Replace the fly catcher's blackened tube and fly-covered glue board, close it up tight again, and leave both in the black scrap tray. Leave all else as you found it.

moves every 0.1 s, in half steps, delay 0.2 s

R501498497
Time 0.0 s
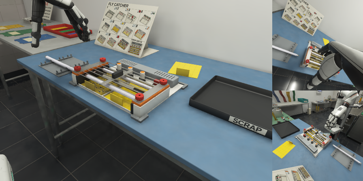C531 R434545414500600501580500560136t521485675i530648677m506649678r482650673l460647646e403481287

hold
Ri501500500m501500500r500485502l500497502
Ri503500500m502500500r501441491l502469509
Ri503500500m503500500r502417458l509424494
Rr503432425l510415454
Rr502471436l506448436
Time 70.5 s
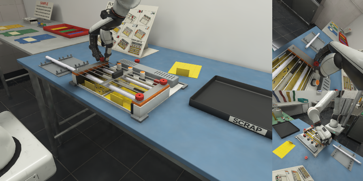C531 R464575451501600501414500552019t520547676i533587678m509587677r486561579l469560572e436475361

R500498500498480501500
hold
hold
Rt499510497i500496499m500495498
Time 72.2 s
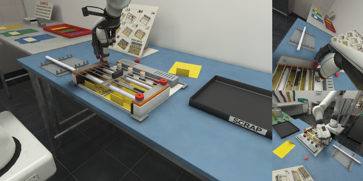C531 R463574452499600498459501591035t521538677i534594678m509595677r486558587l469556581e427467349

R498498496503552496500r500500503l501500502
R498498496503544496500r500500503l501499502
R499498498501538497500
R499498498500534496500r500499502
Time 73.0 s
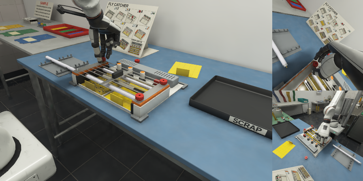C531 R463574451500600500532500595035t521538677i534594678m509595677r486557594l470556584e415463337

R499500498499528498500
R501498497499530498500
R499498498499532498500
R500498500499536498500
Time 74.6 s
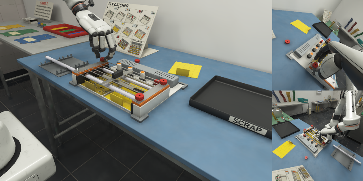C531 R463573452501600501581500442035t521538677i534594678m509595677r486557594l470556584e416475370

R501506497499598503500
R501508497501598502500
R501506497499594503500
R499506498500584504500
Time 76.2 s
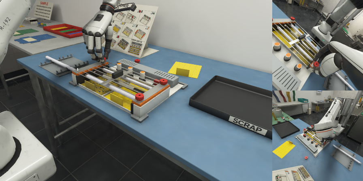C531 R463575452500600500453500411022t521545677i534588678m509589678r486557594l470556584e435497389

Rt501513497r500500496l501501496
Rt501512497i500497499r500500496l501501496
R498498496500490500500r500501496
R498498496500472500500m500495499r500501496l500501497
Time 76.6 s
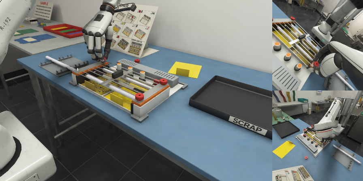C531 R463575452500600500454500411019t522547675i533586677m509588677r486557589l470556580e435497389

R498498496500448500500r500501496l500501497
R500498496500422500500r499501496l500501497
R500498496500406500500m500496498l500501497
R500498496499400498500r499502498
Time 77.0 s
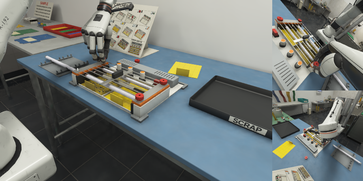C531 R463575452499600500473500404018t522547676i533586676m509588677r486558584l470558575e432496389

R500498496499398498500i499498500r500502498l500501499
R500498496499400498500
R501498493499402498500
R501498493501402497500
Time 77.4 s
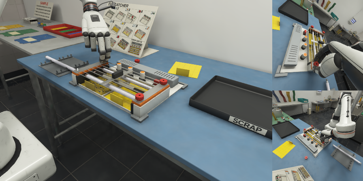C531 R463575452499600500545501411018t522547676i533586676m509587677r486560580l469559573e422485382

R501498493502404499500t499512497r499501499
R502498495500406500500
R503498494502408499500
R502498492502410499500t499513496
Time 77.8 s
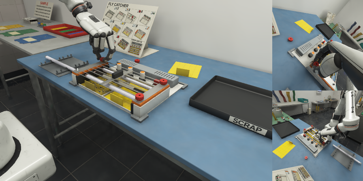C531 R463575452499600500594501465019t523547676i533585677m509587676r486560580l469559572e415472365

R502500492502414499500m500497499
R503500494503416501500
R503500494503422501500
R503500494503436501500
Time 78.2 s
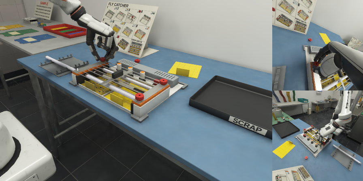C531 R463575452500600499595501532018t523547676i533586677m509587676r485560579l469559572e413465347

R503500494503450501500t498512497
R504500495503458501500
R504500495503466501500
R504500495501472502500
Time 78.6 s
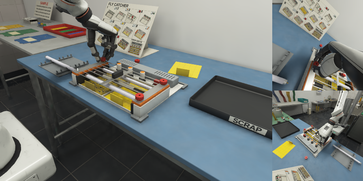C531 R463574452500600499568501574018t523548676i533586677m509588677r485560579l469559572e413463338

R504500495501474502500
R505502497501474502500
R504502498501474502500
R504500498500476500500
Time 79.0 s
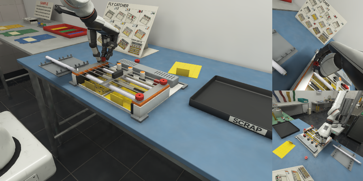C531 R463574451500600499549500587018t523548676i533587677m509588677r485560579l469559572e414463336

R504500498500474500500t497511497i500496499
R504502498501472502500
R504502498501472502500
R504500498501468502500
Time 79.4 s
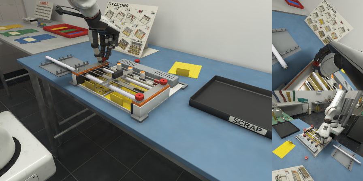C531 R463574451501600499531501595018t523548676i533587677m509588677r485560579l469559572e415463337

R504500498501464502500
R504500498501460502500
R504500498501452502500
R504500498501444502500t499512496i499495499m500493498
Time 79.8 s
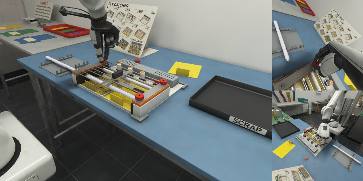C531 R463574451500600499507501600018t522548676i534586677m509588677r485560579l469559572e418464340

R504500500501438502500
R504500500501430502500
R504500500499424503500
R503500501499418503500
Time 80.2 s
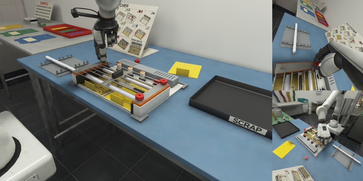C531 R463574451501600500467500594018t521548676i534586677m509588677r485560579l469559572e424466346

R503500501499416503500
R503500501497416504500
R503500501496428502500
R502500499496448502500
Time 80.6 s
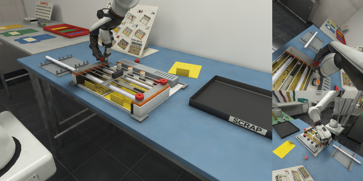C531 R463574451501600501419500558018t521547676i534585677m509588677r485560579l469559572e435473359

R500500500498470501500
R500500500498488501500
hold
hold
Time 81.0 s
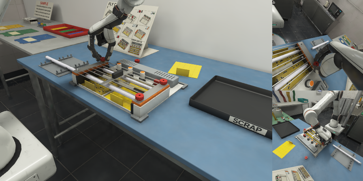C531 R464574452500600501402500521018t521548676i534586677m509588677r485561579l469559572e440480368

Rt500507498i500498499m500497499
R501500497500498500500t499500500i500499500m500499500
Rt500499500i500501500m500501500
R499500498500504500500t500498500i500502500m500502500
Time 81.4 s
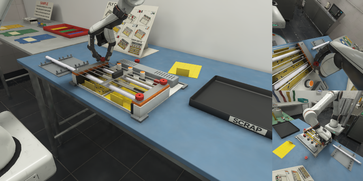C531 R464574452500600500402500521018t521547676i534586677m509588677r485561579l469559572e440481369

R499498498500518500500t500498500i500503500m500503500
R501496497500536500500t500498500i500503500m500503500
R500494496499562498500t500494500i500506500m500504500r500500504l501497503
R500492496501582497500r500498505l501497505
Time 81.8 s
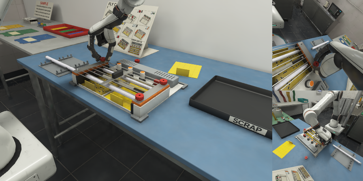C531 R464575452500600500403500526023t522545676i534588677m509590678r485561579l469559572e440480368

R498490496504590498500r500497510l501497508
R498492496504590498500
R498494496504584498500i500501500r500500505l501499504
R498496496503578496500r500500503l501500502
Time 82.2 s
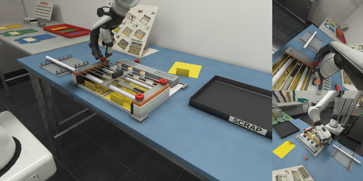C531 R464574452500600499431501573034t521539676i534594677m509594678r485558586l469556578e433471356

R498496496503570496500r500500503l501500503
R498496496503560496500
R498498496503550496500r500500502l500500502
R498498496503546496500
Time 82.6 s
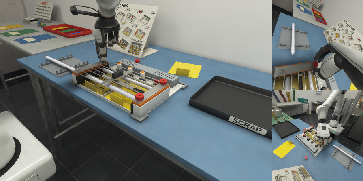C531 R464573452499600499485501599034t521539676i534595677m509594678r486558592l470555583e422465343

R499496498501540497500
R499496498501534497500
R499498498501530497500
R497498499501528497500
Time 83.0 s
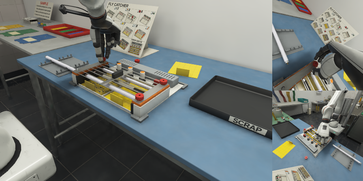C531 R463573451499600500520500598034t521539676i534595677m509594678r486558594l469555585e416463338

R499498498499528498500
R499498498499528498500
R499498498499528498500
R499498498499528498500
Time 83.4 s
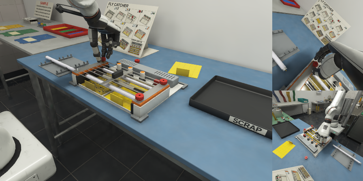C531 R463573451499600500542500591034t521539676i534595677m509594678r486558594l469555585e414463336

R499498498499532498500
R500498500499538498500
R500498500498546496500
R502498499498556496500
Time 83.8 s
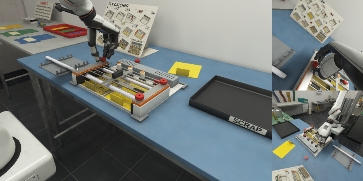C531 R463573451499600500561501579035t521539676i534595677m509594678r486558594l469555585e413463336

R502498499499572498500
R500498500499586498500
R500500500498594496500
R500500500496596497500
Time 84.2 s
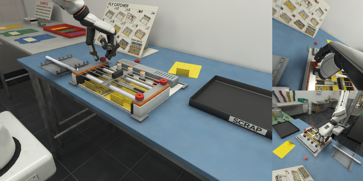C531 R463573451499600501589501546035t521539676i534595677m509594678r486558594l469555585e413464341

R500500500497596499500
R500502500497596499500
R497502499496598500500
R499502498496596502500
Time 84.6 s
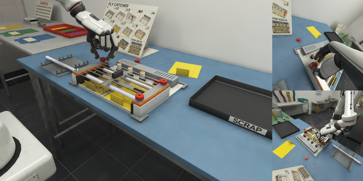C531 R464573452500600502597500476035t521539676i534595677m509594678r486558594l469555585e414469359

R499502498497596504500
R501502497499596503500
R499504498499596503500
R499506498499596503500
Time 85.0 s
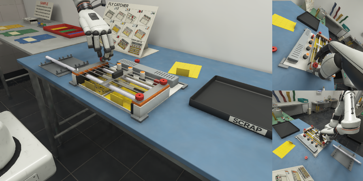C531 R463573452501600501555500416035t521539676i534595677m509594678r486558594l469555585e420482379

R499508498499592503500
R501508497500584504500
R501504497502564504500
R501500497502540504500
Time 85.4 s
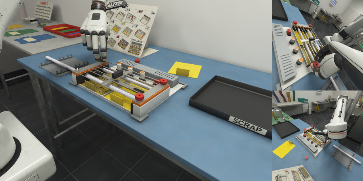C531 R463574452502600500486500401035t521539676i534595677m509594678r486558594l469555585e430494389

R498498496502518504500
hold
R499498498
hold
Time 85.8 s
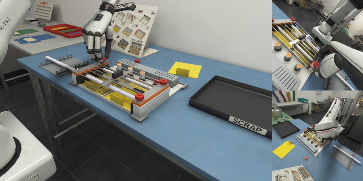C531 R464575452500600500454500411035t521539676i534595677m509594678r486558594l469555585e435497389

Rt500501500i500499500m500498500
Rt500507500i500493500m500492500
Rt500503501i500497501m500498501
Rt500503500i499500500m499499500r500500499l501500499
Rt501509498i499497499m499496498r500500496l501501496
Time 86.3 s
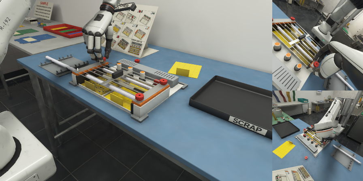C531 R463575452500600500454500411030t521541676i534593678m509591678r486558594l469555585e435497389

Rt501515496i499493498m499492497r500500496
Rt500497501i500500501m500499501r500500501l500500502
Rt500497501m501502501
Rt500504499i500501500m500499500r500500501l500500501
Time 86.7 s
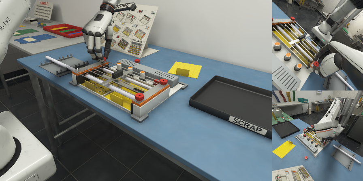C531 R464575452500600500454500411020t522547676i533588677m508587677r486558591l470556581e435497389

Rt501512497i500495498m500495498r500500496l501501496
R501498497500498500500t501513497i500494498m500494498
R500498496500482500500r500500496l501501496
R500498496500462500500t501512497m500494498r500501496l501501497
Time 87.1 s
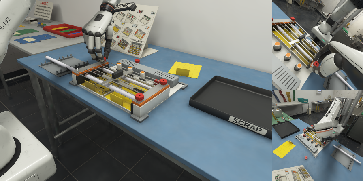C531 R463575452500600500454500411020t522546676i533588677m509588677r486558591l470556583e435497389

R500498496500434500500t500513496i499497499r500501496l501501497
R500498496500412500500i499496499m500494498r500501496l500501497
R500498496499402498500r500501496l500501497
R500498496499400498500r500501496l500501497
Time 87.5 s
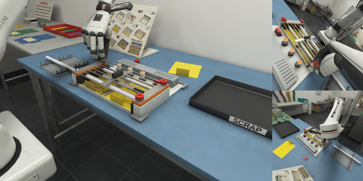C531 R463575452499600500481500402018t523547676i533586677m509586677r486558586l470557578e431495389

R502496495499400498500
R502496495501400497500t500514496r499501497l500501497
R502498495501402497500
R502498495502404499500
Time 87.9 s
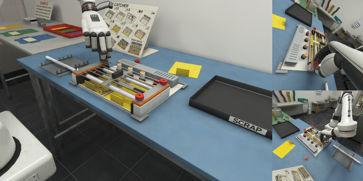C531 R463575452499600500553500415018t522546676i533585677m509586677r486559582l469559574e421483380

R502498495502406499500t499514496r500502499
R503498494502410499500
R503498494502410499500
R503498494502410499500
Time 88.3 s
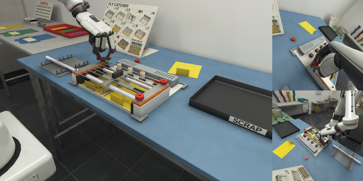C531 R463575452499600499596501473018t523546676i533585677m509585677r486560579l469560572e415471362

R503498494502414499500
R503500494503418501500
R503500494503430501500
R503500494503444501500
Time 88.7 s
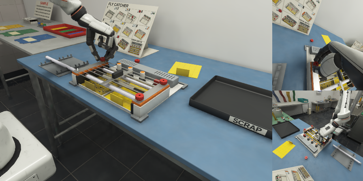C531 R463574452500600498592501540018t523546676i533586677m509585677r486561579l469560572e413464345

R504500495504456503500
R504500495504464503500
R504500495503470501500
R504500495501472502500t497513496
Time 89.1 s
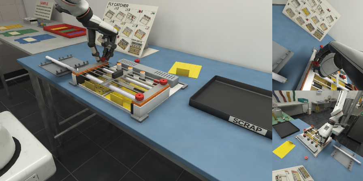C531 R463574452500600499565501576017t524547676i533586677m509586677r486561579l469560572e413463337

R503500496501474502500
R504500498501476502500
R504500498501476502500
R505500497501476502500
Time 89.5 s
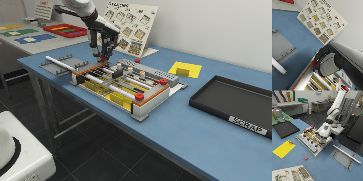C531 R463574452501600499546500589017t523548676i533587677m509586677r486561579l469560572e414463336

R504500498501474502500
R504500498501472502500
R504500498501470502500
R504500498501468502500
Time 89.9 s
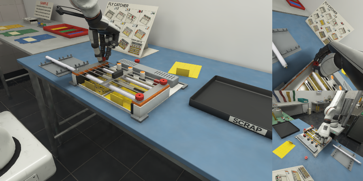C531 R463574451501600500528500596018t523548676i533587677m509586677r486561579l469560572e415463337

R504500498501462502500
R504500498501456502500
R504500498499448503500t496513496
R504500498499442503500
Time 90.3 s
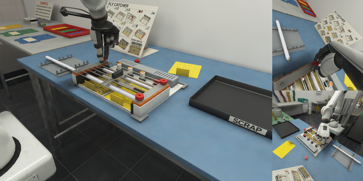C531 R463574451501600500503500600017t523548676i533587677m509586677r486561579l469560572e418464340

R504500498500434504500
R504500500500428504500
R504500500499422503500
R503500501499416503500
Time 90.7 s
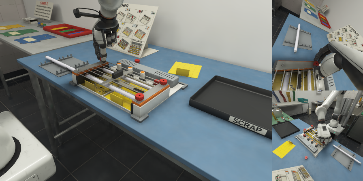C531 R463574451501600500459500591018t521548676i533587677m509587678r486561579l469560572e426467347

R503498501497418504500
R503496501497422504500t500512496m499492497
R503496501497438504500
R500496500496462502500
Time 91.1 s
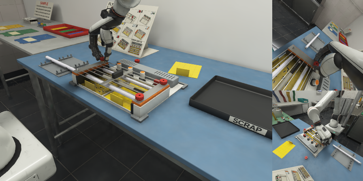C531 R464574451501600501414500551018t520548676i533587677m509588678r486561579l469560572e436474360

R500496500496482502500
hold
hold
hold
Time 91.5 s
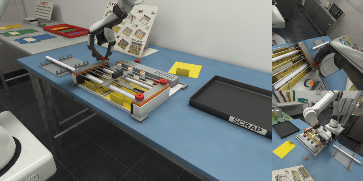C531 R464574452500600501402500520017t520549675i533587677m508588678r486561579l469560572e440481369

R501494497
R503490496
R503482496
R503478496502504499500
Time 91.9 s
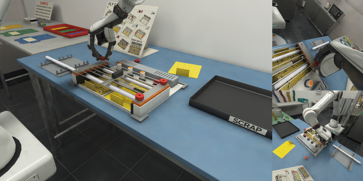C531 R464573452500600500402500520017t521549675i533587677m508588678r486561579l469560572e440481369

R503476496500520500500t501511497
R501474497500540500500
R502470499500558500500
R507470501502570499500
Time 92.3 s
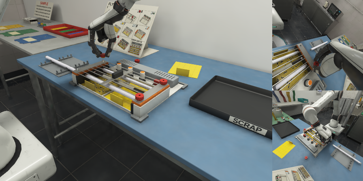C531 R464569451500600500404500527017t521549675i533587677m508588678r486561579l469560572e439479367

R528474510502576499500
R552480519502578499500
R574490530501576497500
R584496536503572496500
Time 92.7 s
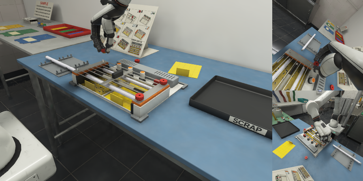C531 R467564453500600499428500569017t521548676i533587677m508587678r486561579l469560572e434472356

R587498537504568495500
R584498536504566495500
R575498532503558496500
R569498530502554495500
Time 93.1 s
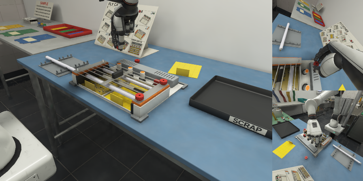C531 R485563460498600498475501597017t521548676i533587677m508587678r486561579l469560572e434471354

R564496529503550494500
R557496525503548494500
R554500523502544495500
R548504521500542496500
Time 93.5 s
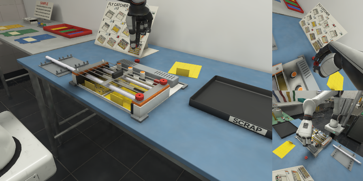C531 R500563467498600499517501598017t521548676i533587677m508587678r486561579l469560572e437473357

R542510518500540496500
R536514516502540495500
R530522513502538495500
R525528512500536496500
